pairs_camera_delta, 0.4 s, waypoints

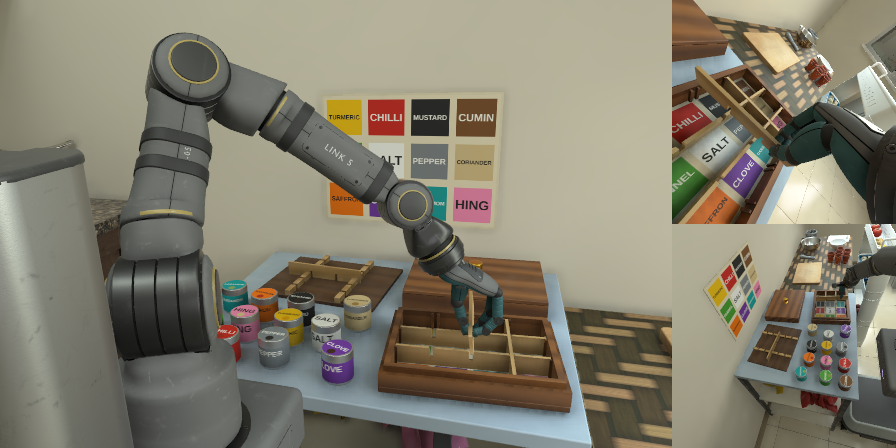R 198 151 775, 0 94 35, 99 6 -16, 0, tips 13 31 105, 17 44 103, 4 43 101. Base. Camera 478, -3 -95 -30

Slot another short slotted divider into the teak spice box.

position x=+4 y=+10 z=+3 rotation rx=+2.5 ry=-2.9 rz=+6.6 grip=-1 thumb thumb_x=+1 thumb_y=+11 thumb_z=-3 index index_x=+0 index_y=-6 index_z=-3 middle middle_x=+0 middle_y=-4 middle_z=-2 | base forward=+0 left=+0 turn_left=+0.0
